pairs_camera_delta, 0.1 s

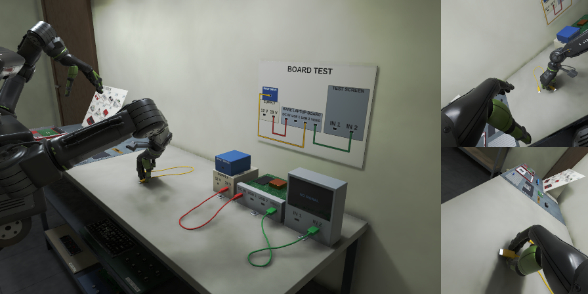R -301 124 1253, -5 96 28, -64 -25 73, 16, tips 16 31 124, 24 60 126, 6 64 125, -10 40 64, -22 39 58. L -494 -200 1137, 0 95 31, -75 21 -63, 96, tips 15 12 123, 21 -106 124, 4 -106 125, -13 -107 122, -28 -104 102. Base. Camera 521, 0 -95 -31

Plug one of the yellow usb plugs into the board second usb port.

R: position x=+0 y=+1 z=+0 grip=-16 thumb thumb_x=+3 thumb_y=+33 thumb_z=-15 index index_x=-3 index_y=-16 index_z=-7 middle middle_x=-1 middle_y=-15 middle_z=-7 ring ring_x=+0 ring_y=+1 ring_z=-2 little little_x=+1 little_y=+0 little_z=-1 | L: position x=+0 y=+0 z=+0 rotation rx=+0.0 ry=+0.0 rz=+0.1 | base forward=+0 left=+0 turn_left=+0.0
